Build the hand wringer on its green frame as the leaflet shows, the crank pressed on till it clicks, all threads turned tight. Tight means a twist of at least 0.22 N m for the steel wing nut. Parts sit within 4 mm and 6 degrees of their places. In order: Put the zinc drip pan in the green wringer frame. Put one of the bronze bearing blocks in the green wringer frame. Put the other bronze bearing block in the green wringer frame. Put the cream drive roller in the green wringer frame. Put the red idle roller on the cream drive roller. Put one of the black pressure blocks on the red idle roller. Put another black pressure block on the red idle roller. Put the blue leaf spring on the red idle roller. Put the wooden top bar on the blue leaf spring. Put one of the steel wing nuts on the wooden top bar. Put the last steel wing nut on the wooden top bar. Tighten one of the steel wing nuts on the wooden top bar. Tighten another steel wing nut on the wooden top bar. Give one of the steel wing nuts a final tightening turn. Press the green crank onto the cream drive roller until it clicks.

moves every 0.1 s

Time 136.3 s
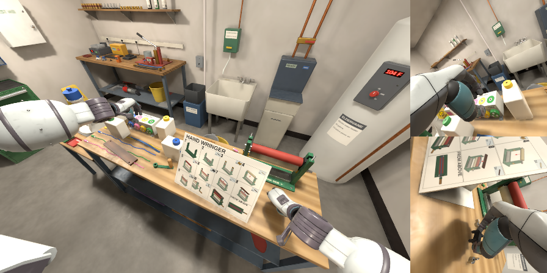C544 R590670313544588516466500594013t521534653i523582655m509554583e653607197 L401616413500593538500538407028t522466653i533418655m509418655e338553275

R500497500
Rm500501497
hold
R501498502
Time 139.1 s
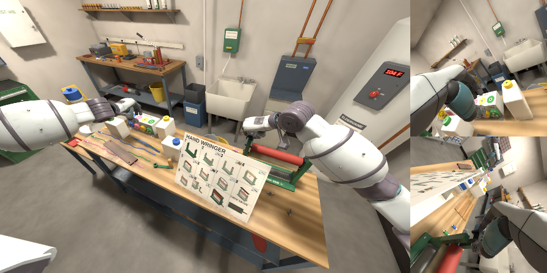C543 R559617377519588543410498544014t522534653i523581655m509556579e643604264 L401616413499593538500538407028t522466653i533418655m509418655e338553275

hold
R500501500
hold
hold
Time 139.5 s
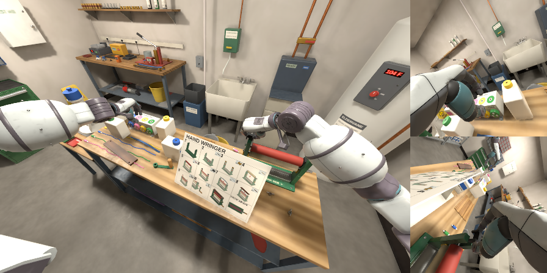C543 R559617377519588543410498544014t522534653i523581655m509556579e643604264 L401616413500593537500537407028t522466653i533418655m509418655e338553275

hold
R502502501500499498500
R505504501500498497500
hold
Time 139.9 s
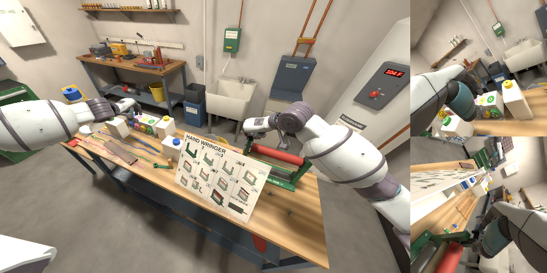C544 R561619377521587544410500543014t522534653i523581655m509556579e643603264 L401616413500593537500537407028t522466653i533418655m509418655e338553274

hold
hold
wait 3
R501499500
hold
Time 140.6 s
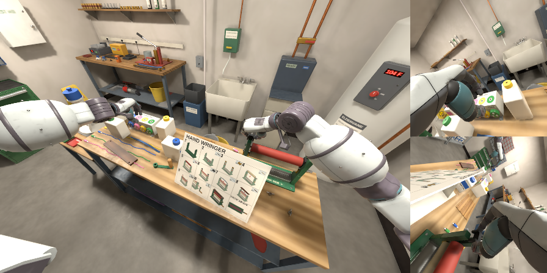C544 R561618377521587544410500543014t522534653i523581655m509556579e644603264 L401616413500593537500537407028t522466653i533418655m509418655e338553274

hold
hold
R500503500500500501500
R500505501499501501500
R501506501499501501500
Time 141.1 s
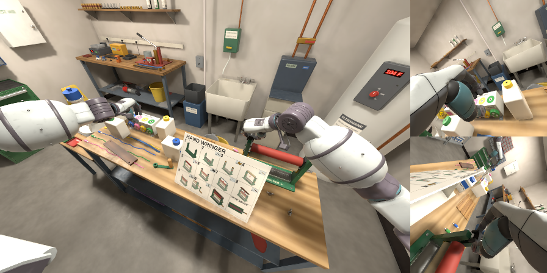C543 R561620377520588543410500543014t522534653i523581655m509556579e643604264 L401616413500593537500537407028t522466653i533418655m509418655e338553275

R500506500
hold
hold
R500500500
hold
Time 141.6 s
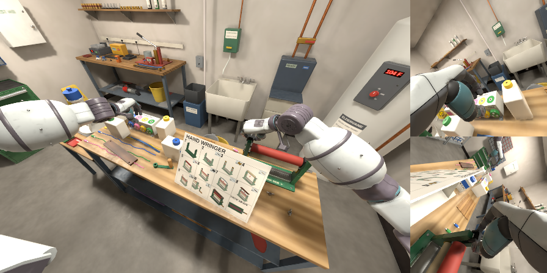C544 R561621377520588543410499544014t522534653i523581655m509556579e643604263 L401616413500593538500538407028t522466653i533418655m509418655e338553275

hold
hold
R500508500
R500515500
R500518500
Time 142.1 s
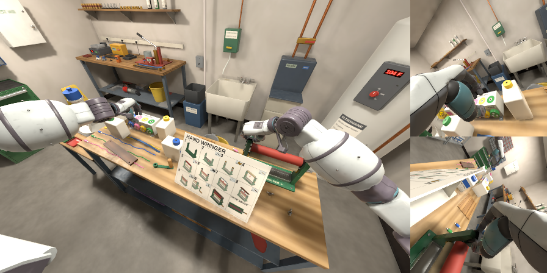C543 R561625377520588543410499544014t522534653i523581655m509556579e643606262 L401616413500593537500537407028t522466653i533418655m509418655e338553275

R500514500
R500511500
R500508500
R500505500
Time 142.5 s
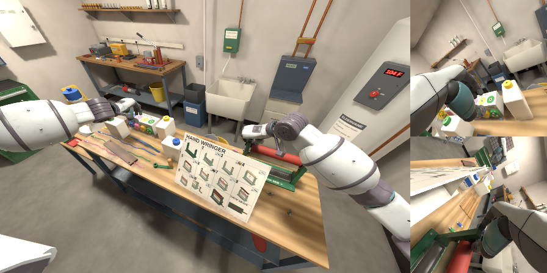C543 R561629378520588543410499544014t521534653i523581655m509556579e643607261 L401615413500593538500538407028t522466653i533418655m509418655e338553275

hold
hold
hold
hold
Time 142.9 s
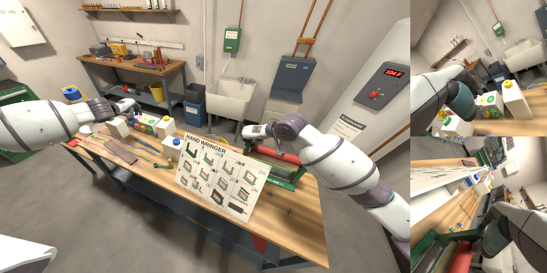C543 R561629378521588543410500544014t520534653i523582655m509556579e643607261 L401616413500593537500537407028t522466653i533418655m509418655e338554275

R500502500
R500501500500500500500t505522494i503478493
Rt502508498i501492498
Rt499500500i500501500
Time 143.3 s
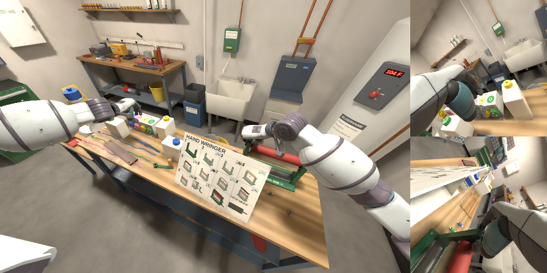C544 R561629377521588543410500544015t520534653i523582655m509556579e643607261 L401616413500593537500537407028t522466653i533418655m509418655e338553275

Rt500499500
Rt500499500
R500500500t500499500i500499500
Rt501497500i500502500
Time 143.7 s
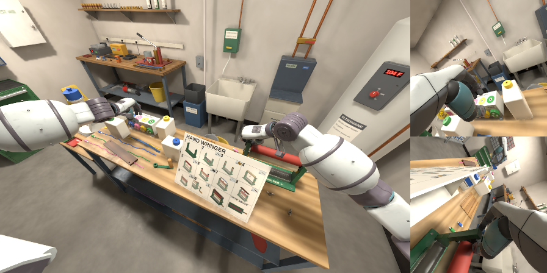C543 R561629377521588543410500544017t519532653i523584655m509556579e643607261 L401616413500593538500538407028t522466653i533418655m509418655e338553275

Rt501493500i499506499m500499504
Rt502492500i499506499m500499508
Rt502493500i500503500m500498509
R500499499t502496500m500500508
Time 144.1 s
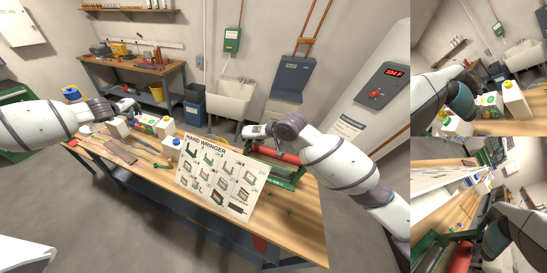C544 R561629377521588543410500544026t521525653i522590654m509554586e643607261 L401616413500593538500538407028t522466653i533418655m509418655e338553275

R499493497m500500506
R498484494t501500500
R496477492t500502500
R496475491t500503500
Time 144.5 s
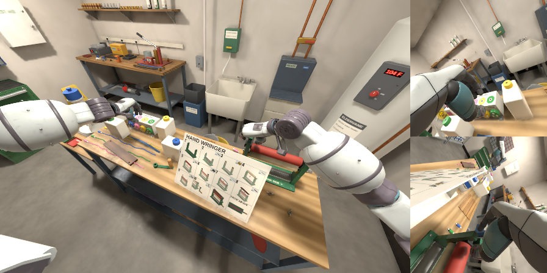C544 R560623375521588543410500544027t522524653i522590655m509554592e644605261 L401616413500593538500538407028t522466653i533418655m509418655e338553274

R496478492m500500501
R497484494
R498492497500500500500
R500497500t499500500
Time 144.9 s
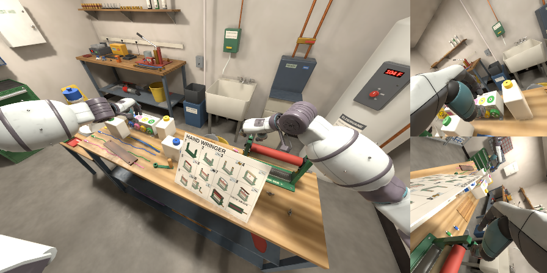C543 R558616372521588543410500544025t522526653i522590655m509554593e645603263 L401616413500593538500538407028t522466653i533418655m509418655e338553275

hold
hold
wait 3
Rt500499501i500501501
Rt500492502i501510502m499502508
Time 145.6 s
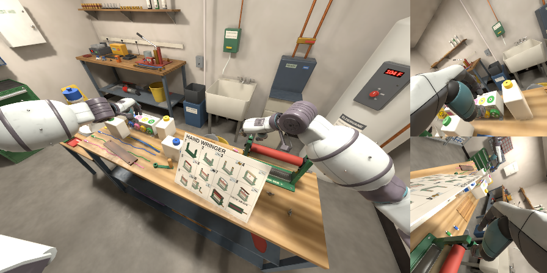C544 R558615372521588543410500544025t521526653i522590655m509554593e644603263 L401616413500593538500538407028t522466653i533418655m509418655e338553275

Rt500478502i502523501m498514537
Rt500469500i505531499m497546557
Rt500470497i507525498m500569548
Rt500480496i508514498m502561523
